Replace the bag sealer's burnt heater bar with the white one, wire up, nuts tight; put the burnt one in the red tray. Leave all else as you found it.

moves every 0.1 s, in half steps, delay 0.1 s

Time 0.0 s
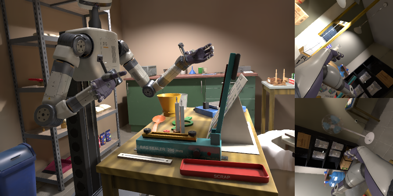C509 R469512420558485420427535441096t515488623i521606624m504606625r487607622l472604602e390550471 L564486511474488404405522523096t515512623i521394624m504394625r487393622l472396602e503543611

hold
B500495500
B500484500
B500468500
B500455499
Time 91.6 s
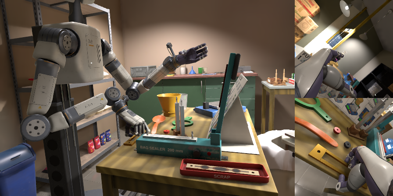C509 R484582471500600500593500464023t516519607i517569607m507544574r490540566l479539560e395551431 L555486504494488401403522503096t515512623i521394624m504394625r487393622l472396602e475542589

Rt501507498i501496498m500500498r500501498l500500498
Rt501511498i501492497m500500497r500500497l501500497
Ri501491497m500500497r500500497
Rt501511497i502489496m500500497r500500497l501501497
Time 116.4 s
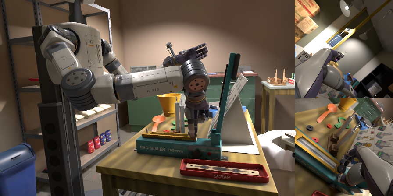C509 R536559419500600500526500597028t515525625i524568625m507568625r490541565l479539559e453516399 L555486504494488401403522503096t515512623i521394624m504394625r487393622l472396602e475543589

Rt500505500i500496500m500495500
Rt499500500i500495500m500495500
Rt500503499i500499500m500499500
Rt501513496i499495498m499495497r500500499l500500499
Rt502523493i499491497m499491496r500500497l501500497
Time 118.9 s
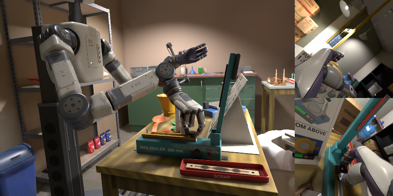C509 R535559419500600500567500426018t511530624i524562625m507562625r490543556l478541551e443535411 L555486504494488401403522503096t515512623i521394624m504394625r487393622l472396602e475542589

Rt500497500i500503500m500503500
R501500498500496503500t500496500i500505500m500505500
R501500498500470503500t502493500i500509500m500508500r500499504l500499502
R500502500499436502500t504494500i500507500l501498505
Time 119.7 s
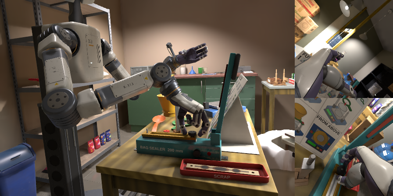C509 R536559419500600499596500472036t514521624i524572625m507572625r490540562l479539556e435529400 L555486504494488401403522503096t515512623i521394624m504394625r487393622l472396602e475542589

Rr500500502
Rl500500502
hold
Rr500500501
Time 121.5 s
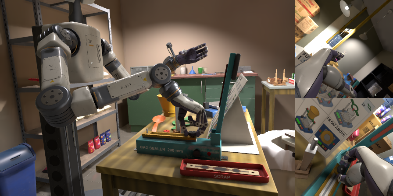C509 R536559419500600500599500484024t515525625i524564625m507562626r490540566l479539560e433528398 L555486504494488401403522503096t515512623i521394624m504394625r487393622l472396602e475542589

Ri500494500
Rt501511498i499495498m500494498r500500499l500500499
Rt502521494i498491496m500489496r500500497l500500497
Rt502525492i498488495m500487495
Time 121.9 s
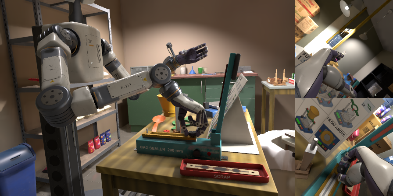C509 R536559419500600500599500484019t515527624i524561625m506561625r490540565l479539558e434528398 L555486504494488401403522503096t515512623i521394624m504394625r487393622l472396602e475542589

Rr500500497l501500497
R500500500500512500500r500500497
R500500500500540500500r500500497l501501498
R500500500500564500500r500500497l500500498
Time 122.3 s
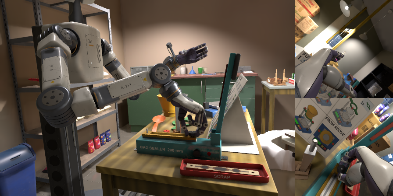C509 R536559419500600500596500472018t514528624i525561625m507561625r490540561l479540555e434529400 L555486504494488401403522503096t515512623i521394624m504394625r487393622l472396602e475542589

R500500500500574500500e536528543
R500500500499566502500t506526491i497488495m499486493r500500497l500500498
R498500499499538502500t510528489i496487495m498484492l500501498
Rt512531488i496487495m498482491r499501498
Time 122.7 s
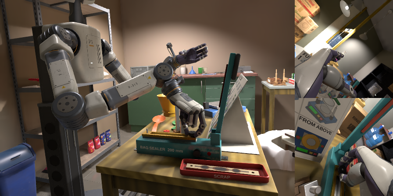C509 R536559419500600500577500436016t508529623i525559625m507562625r491540558l479540553e440533407 L555486504494488401403522503096t515512623i521394624m504394625r487393622l472396602e475543589

R497500498500502500500t513531488l500501499
Ri497486494r500501499l500501499
Rt507519494i498491497m500489495
Rt500503499i500498499m500498499l500499500
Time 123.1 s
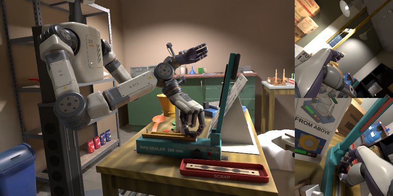C509 R536559419500600500576500434017t510529624i524560625m505561625r490541557l478541551e441534408 L555486504494488401403522503096t515512623i521394624m504394625r487393622l472396602e475543589

R500498497500498500500t499498500i500502500m500502500r500499501l500499501
Rt500497500i500504500m500504500
R500498497500486500500t501493500i500509500m500508500r500499502l501500502
R498500499500460500500t504492500i500511500m500509500r500499503l500500502
R500500500502438501500t504496501i499508500r500501505l501499505
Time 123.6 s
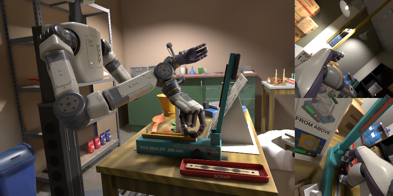C509 R536559419500600500578500437026t510525624i525565625m505566625r490540558l478540552e440534407 L555486504494488401403522503096t515512623i521394624m504394625r487393622l472396602e475543589

R500500500502426501500i499503500m501502500r500500504l500499504
R500500500500434500500t502501500l500500503
R500500500501462498500r500500502l500500502
Rt501501500r500500502
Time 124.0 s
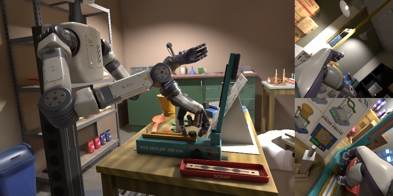C509 R535559419500600499598500482037t514521624i524573625m506572625r491540563l478539557e434528398 L555486504494488401403522503096t515512623i521394624m504394625r487393622l472396602e475543589

hold
Rr499500502l500500501
Rt500505500i500496500m500495500
hold
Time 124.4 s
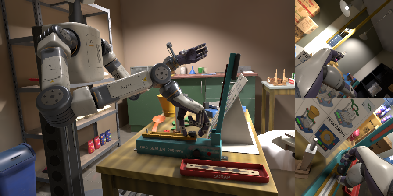C509 R536559419500600500599500484035t515522624i524572625m506572625r490540566l478539559e434528398 L555486504494488401403522503096t515512623i521394624m504394625r487393622l472396602e475543589

Rt500505500i500496500m500495500
Rt500504500i500496500m500495500
Rt500499500i500496500m500495500
Ri500496500m500495500
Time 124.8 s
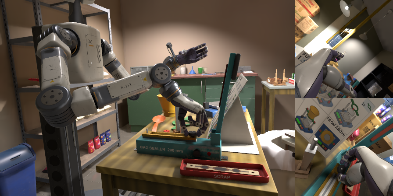C509 R535559419500600500599500484024t514526625i524567625m506565626r490540566l478539559e434528398 L555486504494488401403522503096t515512623i521394624m504394625r487393622l472396602e475543589

Ri500496500m500495500
Ri500496500m500497500
Ri500496500m500500499
Rt501503500i500499500m500497499
Rt502513497i499495498m500493497r500501498l501500499
Rt502521494i498491497m499489496r500500497l501500497
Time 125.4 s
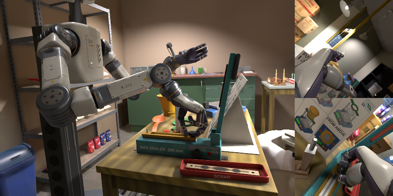C509 R536559419500600500599500484021t515526624i524562626m507561626r490540566l478539559e434528398 L555486504494488401403522503096t515512623i521394624m504394625r487393622l472396602e475543589

R499500502500510500500t502524492i498489496m499487494
R499500502500540500500i498488496m499487494r500500497l501500497
R500500500500566500500t504526491i498487495m499485493r500500497
R500500500499576502500t506529490i498486495m499483492l500500498
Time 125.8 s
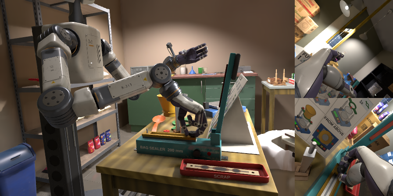C509 R536559419500600500596500473018t512528624i524561625m506560625r490540563l479539556e435529400 L555486504494488401403522503096t515512623i521394624m504394625r487393622l472396602e475543589

R498500499499566502500t510532488i497485495m499481491r500501497l500500498e535520540
R498500499500538500500i497486495l500500498
R497500500500514500500t514532487m497480490r500501497l500501498
Rt516532487l500501498
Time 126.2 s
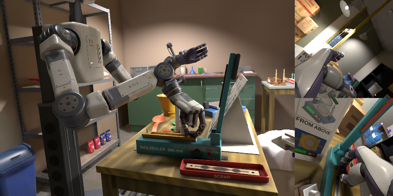C509 R536559419500600500576500435016t507528623i524559625m509561626r490541559l479540554e440534408 L555486504494488401403522503096t515512623i521394624m504394625r487393622l472396602e475542589

hold
Ri497484493m504487493r500501499l500501499
hold
R501498498
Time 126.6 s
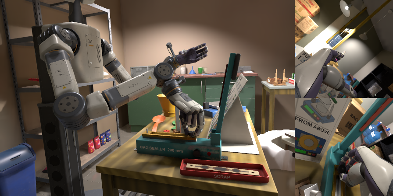C509 R535559419500600500576500435013t509530623i524561625m501556624r490541557l478541552e440534408 L555486504494488401403522503096t515512623i521394624m504394625r487393622l472396602e475542589

Rt514531488i496483493r500501499
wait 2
R504498501500500500500t508519494i497489496m501492496
Rt501503499i499498499m500498499
R503498502500498500500t500498500i500502500m500502500
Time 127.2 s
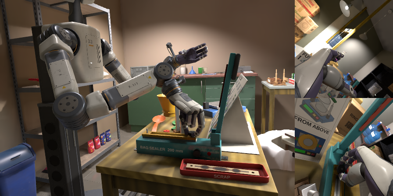C509 R535559418500600500576500435015t511529624i526561625m505557625r490542556l478541551e440534408 L555486504494488401403522503096t515512623i521394624m504394625r487393622l472396602e475542589

R503498502500494500500t500497500i500504500m499504500
R503498502500470500500t502494500i500508500m500510500r500499502l500499501
R503498502500444500500t504492500i499511500m501515500l500499504
R500500500500428500500t504494500i498507500m502514500r500499506l500499503
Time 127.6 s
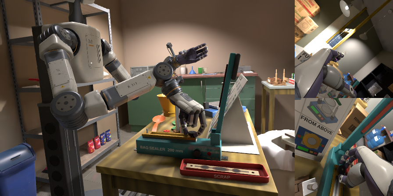C509 R536559419500600500585500447027t511523624i526567625m504565625r490542557l478541552e439533406 L555486504494488401403522503096t515512623i521394624m504394625r487393622l472396602e475542589

R498500499501428498500t503499500m502506500r500499504l501499506
R500500497501454498500m501500500l501499504
Rt501502501r500500502l501499504
R499500502500496500500r500500502
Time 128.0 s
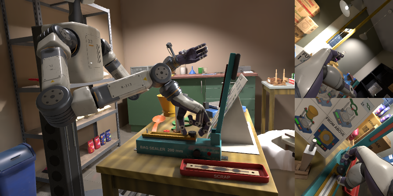C509 R536559418500600500599500483037t515521624i524572625m506573625r490541562l479539558e434527398 L555486504494488401403522503096t515512623i521394624m504394625r487393622l472396602e475542589

Rr500500502
Rr500500502
Rr500500502
hold
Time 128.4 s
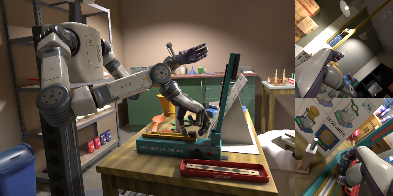C509 R535559419500600500599500484036t515522625i524572625m506573625r490540565l479539560e434527398 L555486504494488401403522503096t515512623i521394624m504394625r487393622l472396602e475542589

R502502501
hold
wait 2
Rt500506500i500496501m500496501
hold
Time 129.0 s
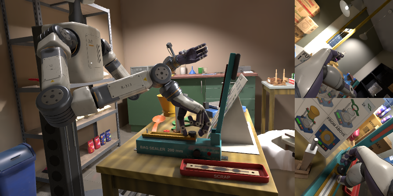C509 R536559419500600500599500484036t515522625i524572625m506573625r490540566l479539560e434527398 L555486504494488401403522503096t515512623i521394624m504394625r487393622l472396602e475542589

Rt500505500i500495500m500496500
Ri500493500m500494500
Rt500500499i500493500
Ri500494500m500495500
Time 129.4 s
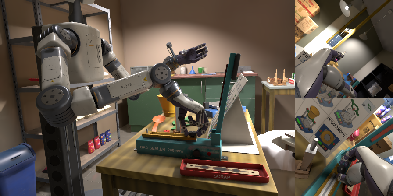C509 R536559419500600500599500484024t515526625i524565626m506566626r490540566l479539560e434527398 L555486504494488401403522503096t515512623i521394624m504394625r487393622l472396602e475542589

Ri500497500m500494500
Ri500498499m500495500
Rt500499500m500494499
Rt501507499i499493498m500497498
Rt502519495i498487496m500491495r500500498l500501498
